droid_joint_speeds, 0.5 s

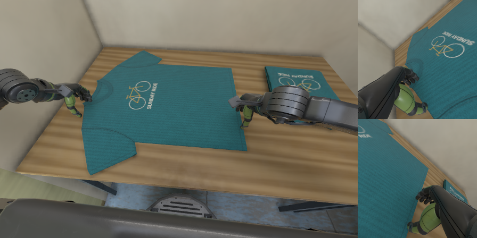R joints 81 58 -88 131 -134 78 -104, 434 -188 70, 0 0 -100, 100 1 0, 63, tips 14 8 124, 21 86 125, 4 86 125, -12 87 122, -28 89 109. L joints 19 92 -29 116 66 -48 36, 430 415 65, 0 0 -100, -100 -1 0, 63, tips 15 -8 124, 21 -86 126, 4 -86 125, -12 -86 122, -28 -90 109. Torso joints 347. Base. Head 6 54. Camera 93 8 506, 58 6 -81, 10 -100 0

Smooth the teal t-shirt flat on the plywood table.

[0.00, -0.04, 0.00, 0.00, -0.01, 0.03, 0.03, 0.34, 0.000, 0.000, 0.000, 0.000, 0.000, 0.000, 0.000, 0.000, 0.000, 0.000, 0.000, 0.000, 0.000, 0.000, 0.000, -0.01, 0.03, -0.01, -0.02, 0.04, 0.04, -0.03, 0.34, 0.000, 0.000, 0.000, 0.000, 0.000, 0.000, 0.000, 0.000, 0.000, 0.000, 0.000, 0.000, 0.000, 0.000, 0.000, 0.000, 0.000, -0.010, 0.000, 0.00, 0.00]
